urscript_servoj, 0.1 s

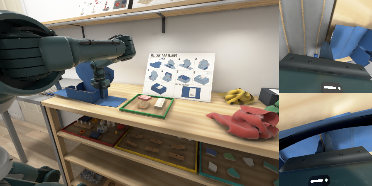R joints 92 18 -109 86 88 -66 70, 506 -38 16, 13 7 -99, -1 -100 -7, 2. L joints 82 63 -95 83 110 -70 14, 486 332 20, 0 -38 -92, 0 -92 38, 0. Torso joints 350. Base. Camera -132 -590 321, 86 39 -34, 40 -91 -3
servoj([1.6115, 0.3197, -1.8945, 1.5059, 1.5331, -1.1485, 1.2216]) # right
rq_move(250) # right
servoj([1.4241, 1.1001, -1.6601, 1.4523, 1.9219, -1.2272, 0.2464]) # left
rq_move(255) # left
set_torso([0.350])
set_base([0.000, 0.000, 0.0000])

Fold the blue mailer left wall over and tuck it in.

servoj([1.5950, 0.3178, -1.9145, 1.5157, 1.5033, -1.1262, 1.2439]) # right
rq_move(255) # right
servoj([1.4308, 1.1118, -1.6226, 1.4445, 1.9894, -1.2603, 0.2224]) # left
set_torso([0.349])
set_base([0.000, 0.000, -0.0001])
